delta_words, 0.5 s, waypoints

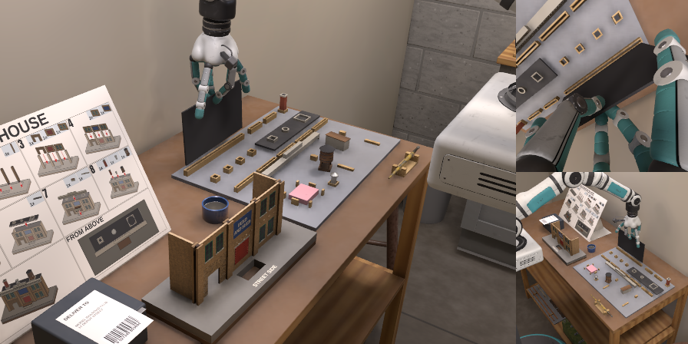R -78 533 1272, -4 100 2, -85 -4 52, 1, tips 0 -7 146, 96 -31 142, 5 7 147, -6 7 147, -90 -29 145. Base. Camera 690, 2 49 87, 100 -4 0

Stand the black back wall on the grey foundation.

R right 2 up 22 near 75 open 4t500518487i494502503m488484488r511486488l501500500 B500500500
